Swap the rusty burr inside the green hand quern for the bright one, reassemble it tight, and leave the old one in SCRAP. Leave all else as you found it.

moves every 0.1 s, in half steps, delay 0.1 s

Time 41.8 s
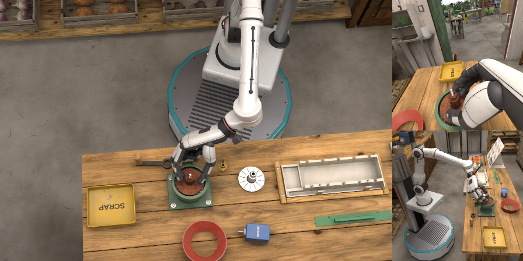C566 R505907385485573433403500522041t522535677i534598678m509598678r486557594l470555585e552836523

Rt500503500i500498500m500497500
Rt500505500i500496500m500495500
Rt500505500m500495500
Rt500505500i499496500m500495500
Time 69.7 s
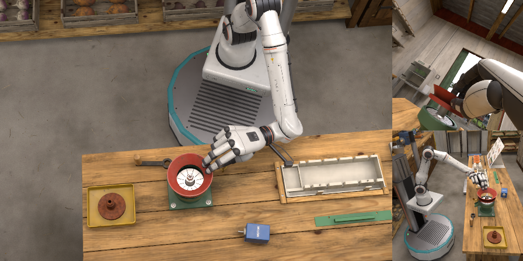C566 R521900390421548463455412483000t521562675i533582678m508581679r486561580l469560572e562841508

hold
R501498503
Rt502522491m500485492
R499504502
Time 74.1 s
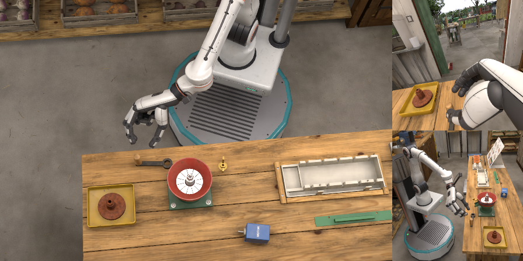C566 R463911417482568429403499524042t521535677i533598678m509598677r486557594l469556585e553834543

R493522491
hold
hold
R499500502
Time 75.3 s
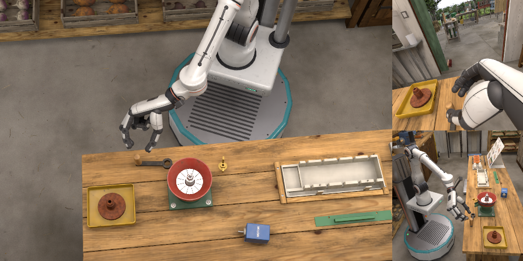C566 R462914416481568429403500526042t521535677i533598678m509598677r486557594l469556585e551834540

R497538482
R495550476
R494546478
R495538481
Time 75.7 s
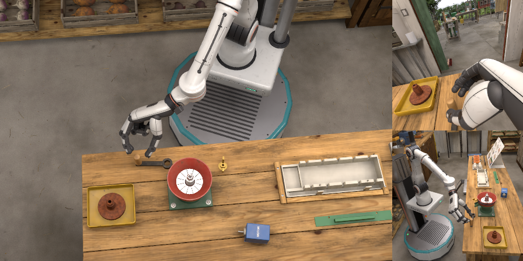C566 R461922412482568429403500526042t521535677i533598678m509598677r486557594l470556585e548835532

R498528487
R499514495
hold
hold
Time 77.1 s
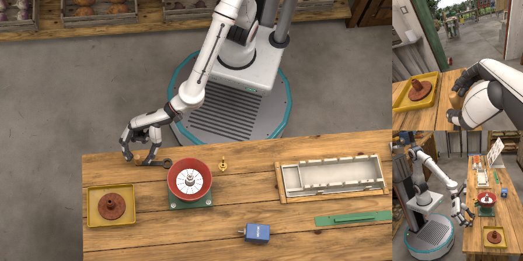C566 R460927409481568429403500526042t521535677i533598678m509598677r486557594l469556585e546835529

Rt500505500i500496500
Rt500505500i500495500m500496500
Rt500505500i500495500m500496500
Rt500504500i500495500m500496500
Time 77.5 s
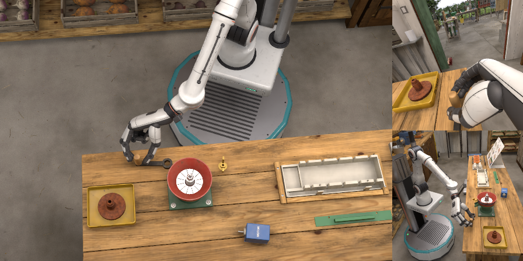C566 R460927409481568429403500526031t522541677i533593678m509594677r486557594l469556585e546835529

Rt500505500i500495500m500496500
Rt500505500i500498500m500496501
Rt500501500i500501500m500496501
Rt500499500m500495500
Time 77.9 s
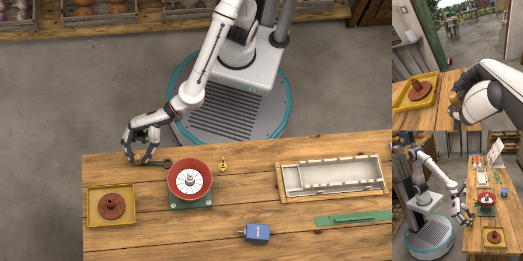C566 R460927409481568429403500526022t522546677i534589678m509589678r486557594l469556585e546835529

Rt500507498i500495499m499497498r500501499l501500499
Rt501518495i499490498m499494497r500501496l501501497
Rt501519494m499494497r500500496l501501496
Rt501520494i498491497m500493497r500500496l501501496
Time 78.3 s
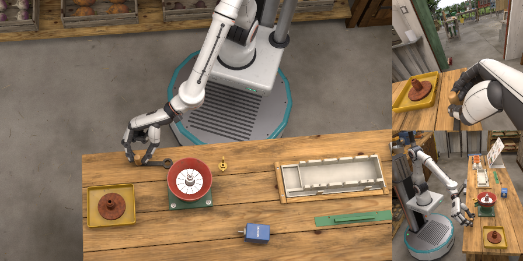C566 R460927409481568429403500526018t522547677i534588678m509586678r486557591l470556583e546835529

Rt502521493i498490496r500500496l501501496
Ri498489496m500492496r500500496
R500494500t502521493r499501496l500500497
R502474501t502521493m499491496r499501496l500500497
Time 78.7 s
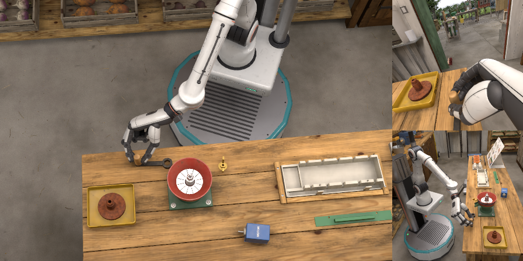C566 R460927409481568429403500526017t522548676i534588678m509586677r486557586l470557578e546835529

R501448503t502522493i498488497r500501496l500501497
R498416503500502500500t503525492i498487497m500489496r500501496l500501497
R498396503500506500500t504528490i498486496m500488495l500501497
R501380503500510500500t505528490r499502498l500501498
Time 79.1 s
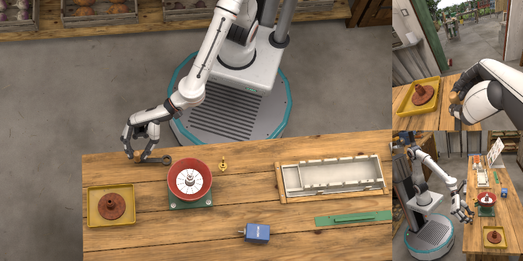C566 R460914410480568430404500527017t520548676i533587678m509587677r486558581l469558574e549834535

R503374499500514500500
R516376489500516500500r499502499
R532388473500518500500
R556406452500518500500
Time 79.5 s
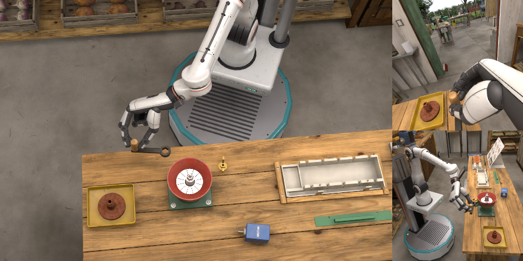C566 R462889408473568432407500537017t520548676i534587678m509587677r485560580l469559572e550834536

R574430437500516500500
R579462433497514501500
R569490438497510501500t506528490
R546514458497506501500
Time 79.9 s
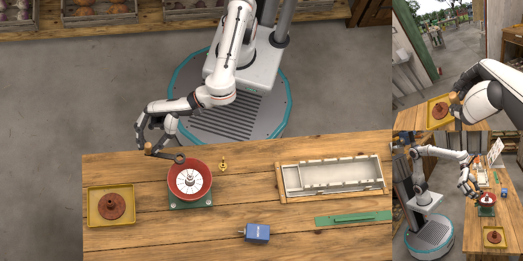C566 R477876396465569436412500548017t520548676i534587678m509587677r485560580l469559572e550836524

R521522480
R506516494498500499500
hold
hold
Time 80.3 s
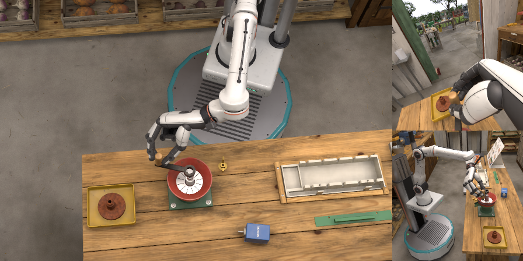C566 R481880392463568437414500550017t520548676i534587678m509586677r485560580l469559572e550837521

hold
hold
R502506501500506496500
R503516499501512494500t507528490i497486495
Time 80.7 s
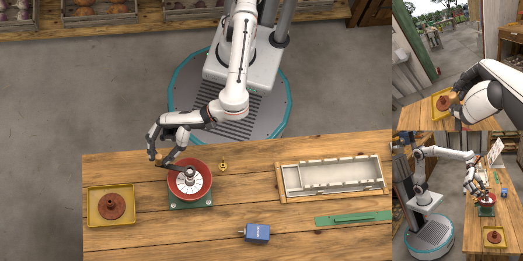C566 R481881392463569437414501551017t520548676i534587678m509586677r485560580l469559572e550837520

R503518499503510495500
R499514502
R498512503
R498512503
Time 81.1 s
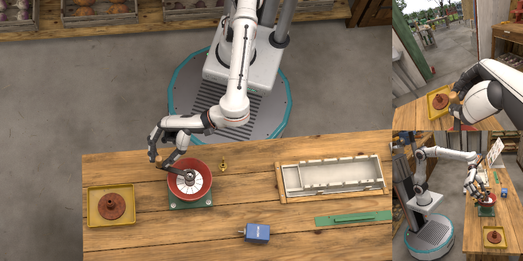C566 R481885391462570440417502555017t521548676i533587678m509586677r485560580l469559572e549838516

R500506504
hold
R501496503
hold
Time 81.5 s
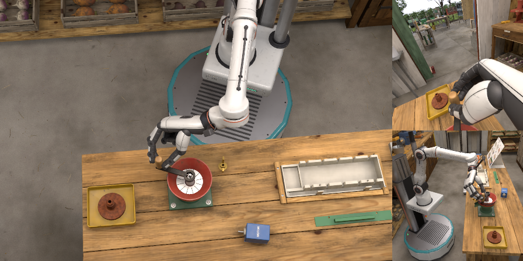C566 R481886391462570440417502555017t521548676i533587678m509586677r485560580l469559572e549838517

hold
R498498503502496501500
R498500503502494504500
R500508504501494503500
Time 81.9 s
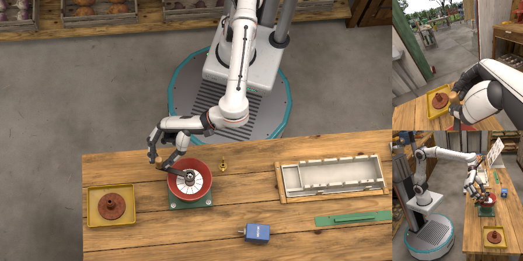C566 R481886391463571440416501554017t521548677i533587678m509586677r485560580l469559572e549838517

R501516503
R501520503
R503520502
R503512502
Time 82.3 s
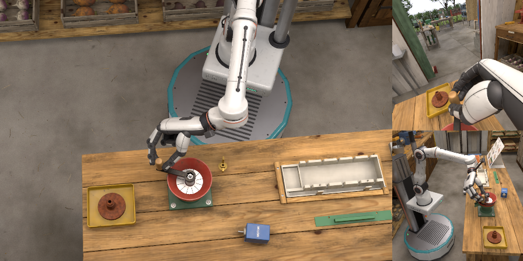C566 R482891391463570439415500552017t522548677i533587678m509586677r485560580l469559572e549837518

hold
hold
R499500502t504521493i498488496m499492497
Rt501507498i500496499m500497499
Rt500499500i500501500m500501500
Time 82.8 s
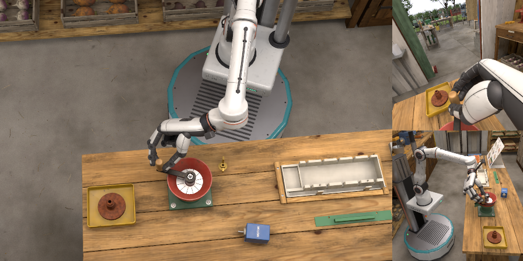C566 R482892391463570439415500552018t522548676i533588678m509586677r485560580l469559572e549837517

R501496503t500499500i500501500
R501494503t500498500i499501500m500502500
R502492504t500498500i500502500m500502500
R506482513t500494500i500505500m500506500r500499502l500499502
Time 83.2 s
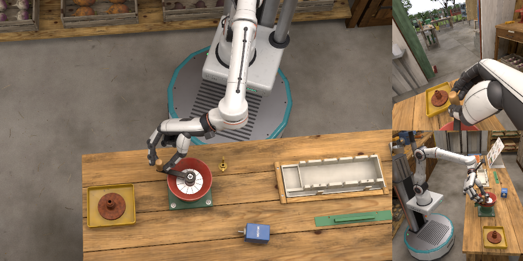C566 R482891391463570439415500552024t521545677i533591679m509589678r485560580l469559572e549837518

R513470522t500490500i500509499m500511500r501496504l500500504
R515464525t500492500i500507499m500508500r500498508l500499505
R514464524i500503499m500502500r500499506l501497508
R512466523i500498500r500500504
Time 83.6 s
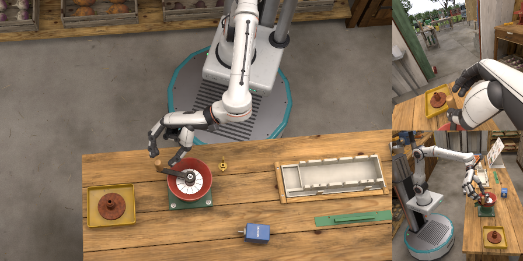C566 R484885395463570439415500552042t521536677i533600678m509599678r486557586l468558577e550836521

R512468523r500500503l501498504
R507478516r500500503l501500502
Rr500500503l501500502
Rr500500503
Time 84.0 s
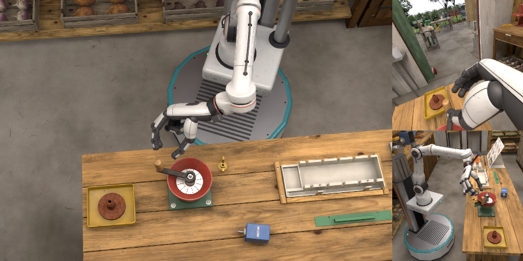C566 R486880399463570439415500552040t521536677i533597678m509597678r486557591l469556583e551835526

Rr500500503
hold
Rt500495501i500507502m500495497
Rt500479503i497524504m498477481
Rt500465502i495539501m499467456
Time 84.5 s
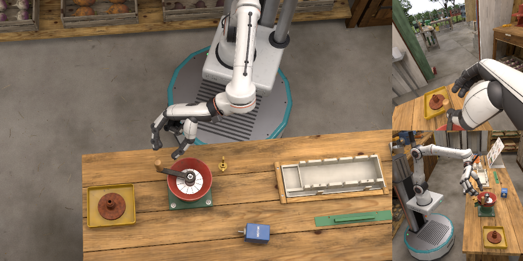C566 R486880399463570439415500552044t521532677i533603680m509592675r486557594l470556584e551835526

Rt501462498i492534497m501475442
Rt501471496i492524495m502491455
Rt500484496i494512496m501498480
Rm500500492
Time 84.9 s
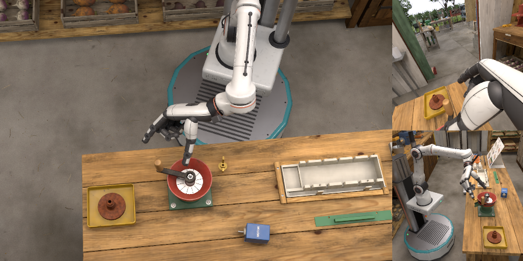C566 R486880399463570439415500552090t522491677i525643678m509562614r486557594l470556584e551835526

hold
Rt500499500
R504502505t500510502i500489502
R521514512500496500500t500516502i500483502
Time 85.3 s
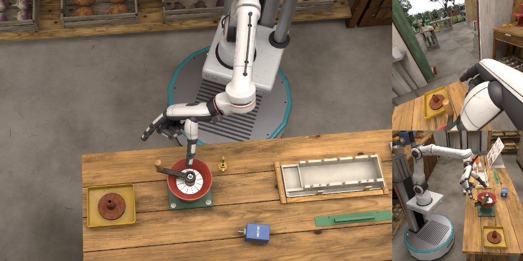C566 R486880399463570439415500552099t521484675i522648676m509562606r486557594l470556584e551835526

R541528522500492500500t500515501i500483501
R562544532500486500500t499510500i499487500
R576554540498480499500t500510499i500487500
R585560545498476499500t500511500i500487500
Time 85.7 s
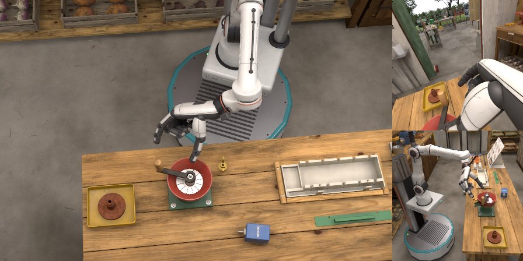C566 R497888403468570436411500545068t521504677i521625678m509562606r486557594l470556584e553834537

R585562548498474499500t500511500i500488500
R585568545500472500500t500511500i500488500
R582570542500472500500t500510500i500488500
R583576537501472498500t500510500i500488500
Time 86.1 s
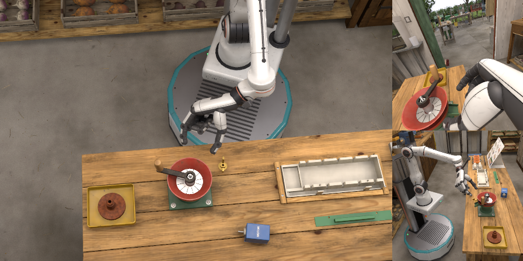C566 R516902413480569430404499527045t521518677i522609678m509562606r486557594l470556584e551834552

R577580531499474497500t500510500i500488500
R565582520499476497500t500510500i500488500
R550578509501480498500t500511500i500489500
R528562496501488498500t500511500i500495500
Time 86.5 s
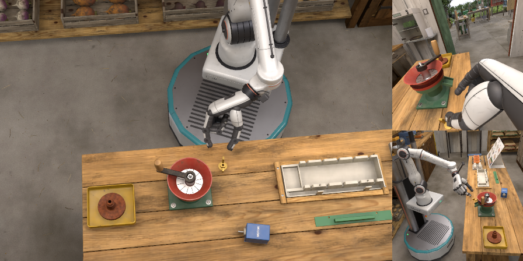C566 R532919418492568427400500510025t521531677i522593678m509561606r486557594l470556584e549835555

R509542489501494498500t500511500i500497500
R500518493t500503499i500494499m500500499
Rt500500499i500499500m500501500
Rt500503500
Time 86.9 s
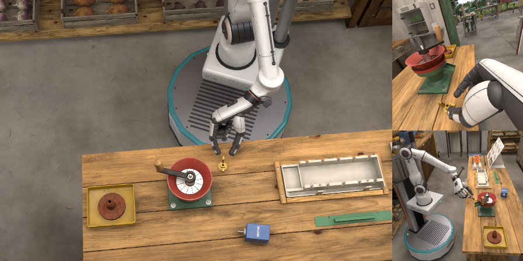C566 R535927417496568427400500506012t521542677i522588678m509561605r486557594l470556584e550834551

Rt501509499i501493498m500500498r500500498l500500499
Rt500499500i499500500m500500499r500500499
Rt499499500m500500501r500500501l500500501
R498500499t499499501r500500501
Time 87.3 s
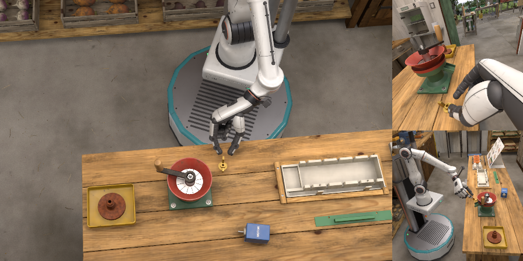C566 R535927417496568427400500506006t522546676i523584677m509562604r486557593l470556584e550834552

Ri500502500
hold
hold
R498518492
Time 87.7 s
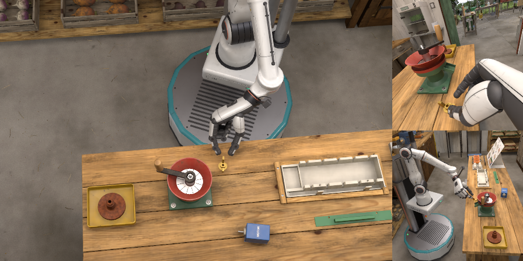C566 R535927416496568427400500506009t521544677i522588678m509562606r486557594l469556585e550834551

R499536483
R498540480
R499530486
R499514495
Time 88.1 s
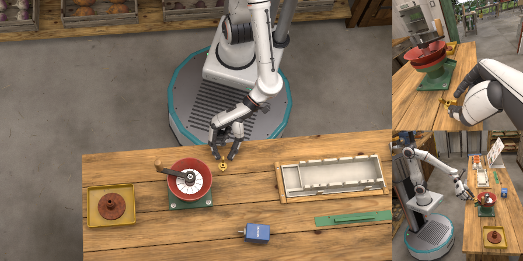C566 R534934413496568427400500506009t521544677i522588678m509562606r486557594l469556585e552834543

hold
R499498502
hold
Rt500503500i500499500
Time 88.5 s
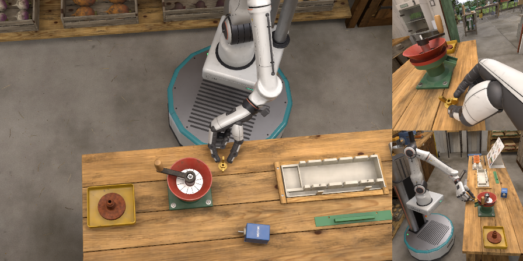C566 R534935413496568427400500506009t521544677i522588678m509562606r486557594l469556585e553834542

R500500500t500506500i500496501
hold
Rt500505500i500495500
Rt500505500i501493500
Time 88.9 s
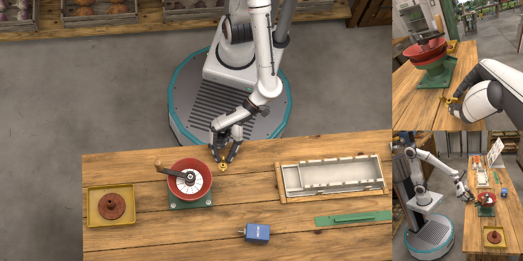C566 R534935412496568427400500506002t521550677i522584679m509562606r486557594l469556585e553834542

Rt500505500i501493500
Rt500505500i501493500
Rt500501499i500497499
Rt500507497i501491496m500500498r500500498l501500498
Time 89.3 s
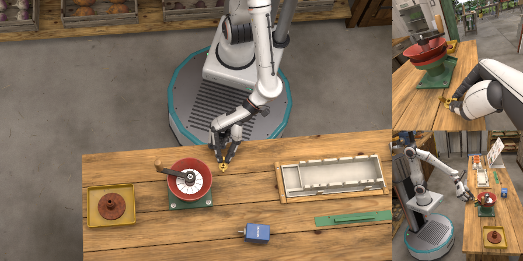C566 R534935412496568427400500506000t521554677i523578680m509562606r486557594l469556585e553834542

Rt501515495i502485494m500499495r500500496l501500496
Rt502521493i503482492r500500496
Rm500500495r500500496l501501496
Ri503480493m500500495r500500496l501501496
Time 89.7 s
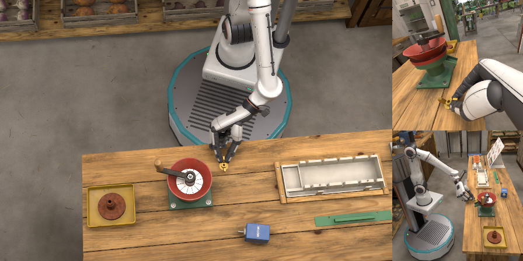C566 R534935412496568427400500506000t521556676i523577679m509561601r486557590l470556581e553834542

Rm500500496r500501496
Ri504480492m500500496r500501496l500501497
Rm500500496r500501496l500501497
Rm500500496r500501496l500501497
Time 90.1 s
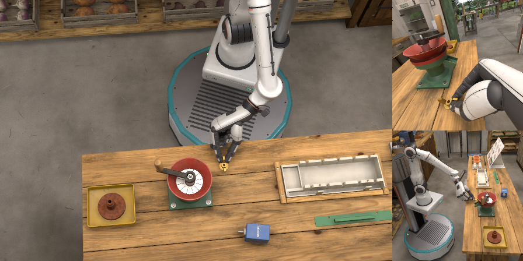C566 R534935412496568427400500506000t521555676i524576679m509562594r486558584l470558576e553834542

Rm500500496r499501497l500501497
hold
Rt503518494m500502498r499502498l500501498
hold
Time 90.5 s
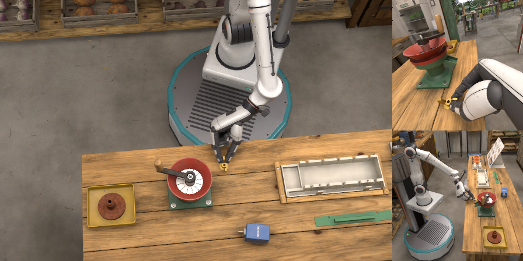C566 R534935412496568427400500506000t521556676i525576679m509562590r486559581l469559573e553834542

hold
R499496502
R499476502
R497450501500502500500
R497420498500506500500
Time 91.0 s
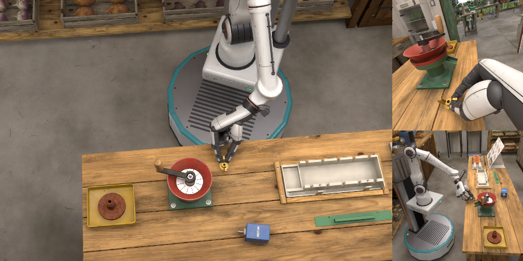C566 R534932412496568427400500506000t522556676i525577679m509564590r486560580l469559572e552834545

R492400493500512500500m500500499r500502499
R483390485500516500500
R472388477500520500500
R460396465500520500500
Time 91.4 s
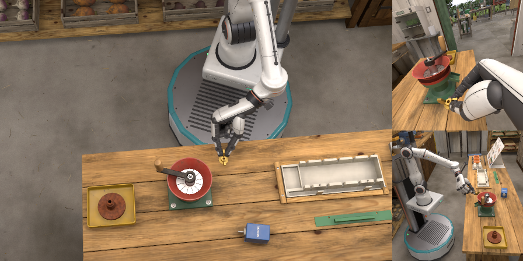C566 R532910410489568428401500515000t522556676i525577679m509564589r486561579l469559572e551834549

R450402454500522500500
R435418445499522502500
R427436438497520501500
R428460437497516501500
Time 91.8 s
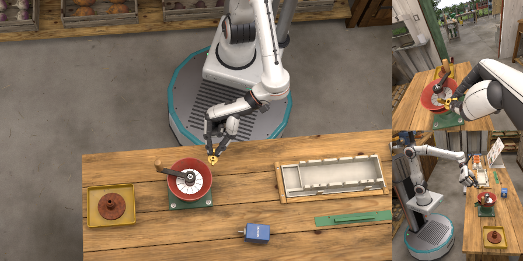C566 R520891400478569431405500530000t522556676i525577679m509564589r486561579l469559572e553834536

R436478443496514502500t504518494
R457500463
R476514481496504502500
R491512495
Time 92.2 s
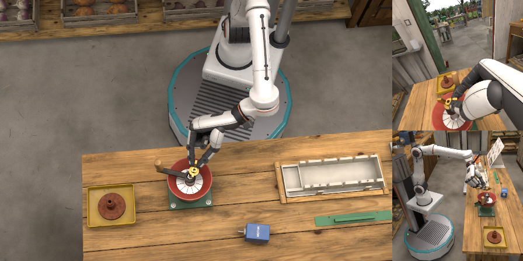C566 R508888390473569432407501538000t522556676i525577679m509564589r486561579l469559572e553835526

R497504501499502502500
hold
hold
hold
